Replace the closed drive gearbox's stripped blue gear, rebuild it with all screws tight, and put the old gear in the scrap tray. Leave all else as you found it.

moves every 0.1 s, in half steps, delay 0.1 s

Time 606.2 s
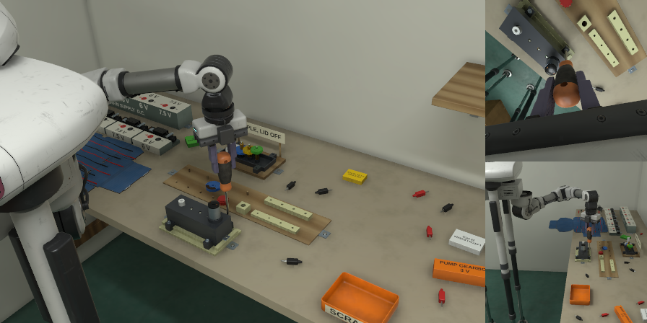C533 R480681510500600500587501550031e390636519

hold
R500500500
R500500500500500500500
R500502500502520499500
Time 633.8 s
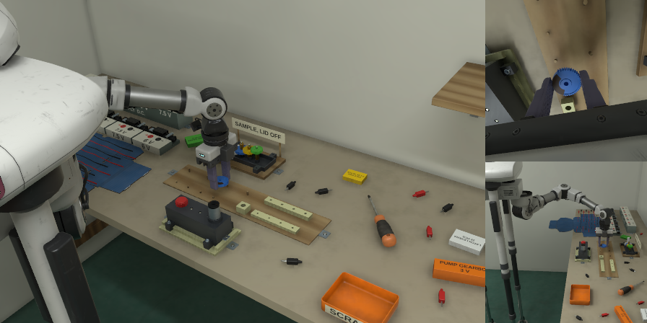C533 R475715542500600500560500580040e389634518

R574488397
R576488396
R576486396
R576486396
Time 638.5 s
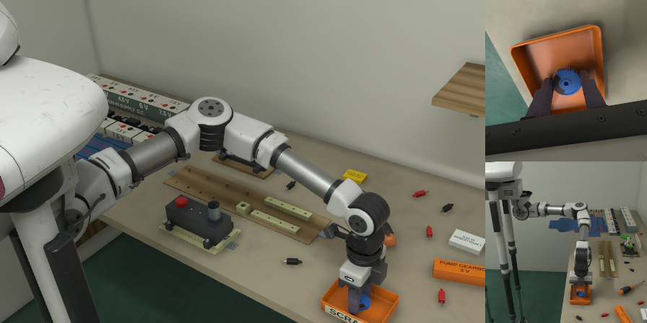C533 R548725444500600500560500580040e475642493

R500500500500500500510
R500500500500500500508
hold
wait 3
R500492500
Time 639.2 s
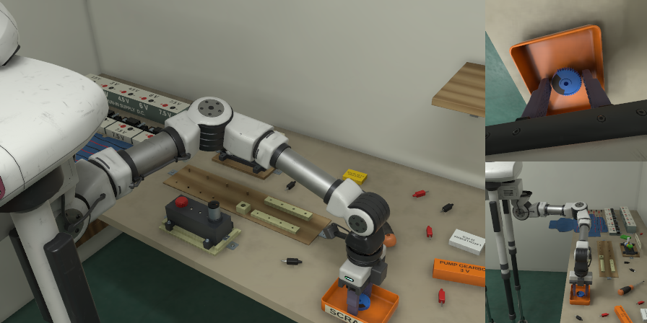C533 R548725444500600500560500580048e475642493

R500478500
R500462500
R500446500
R498438501
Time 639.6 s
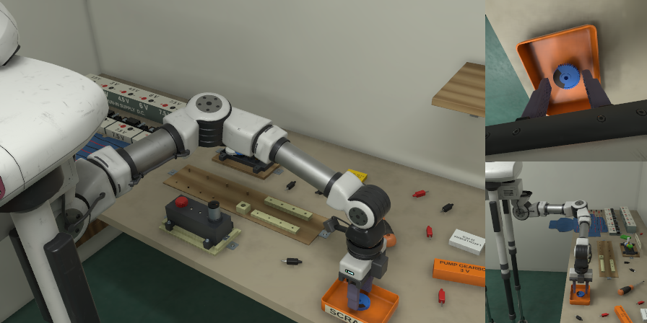C533 R548717444500600500560500580048e474638493

R491436500
R478436500
R459434498
R444436494
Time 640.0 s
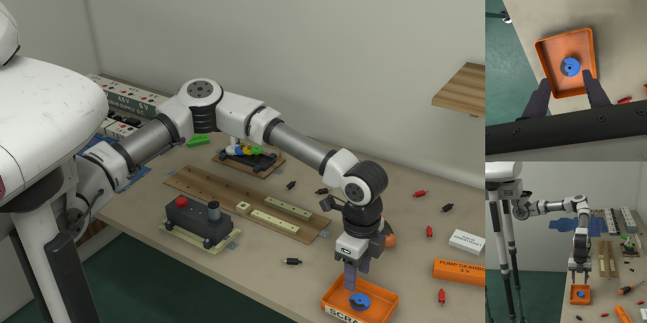C533 R544706444500600500560500580048e472632495

R437442495
R445452496
R459466498
R475478499
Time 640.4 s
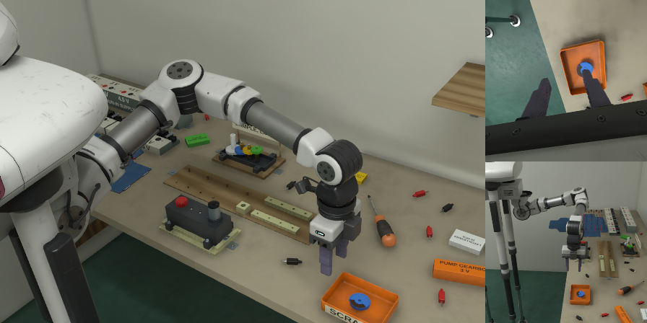C533 R532694443500600500560499580048e463624500

hold
R497498499
hold
hold
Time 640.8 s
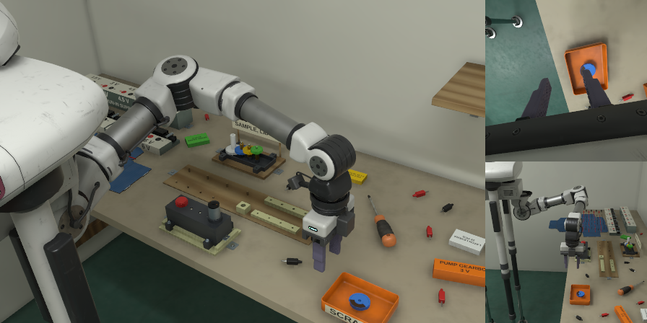C533 R530692443500600500560500580048e461622501

hold
hold
hold
hold
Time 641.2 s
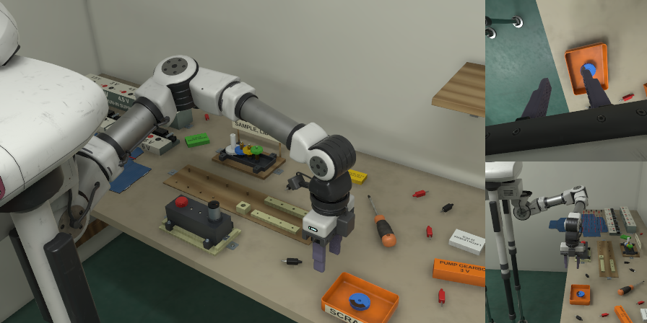C533 R530692443500600500560500580048e461622501

hold
hold
hold
hold
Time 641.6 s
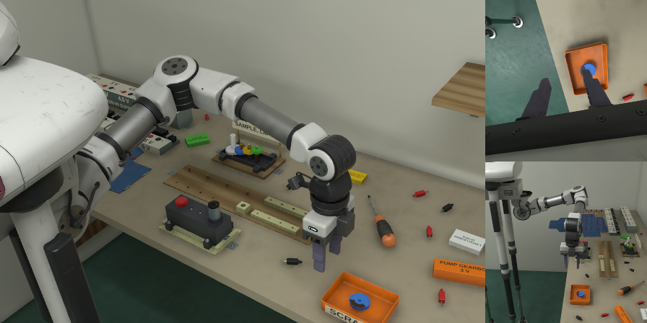C533 R530692443500600500560500580048e461622501

done
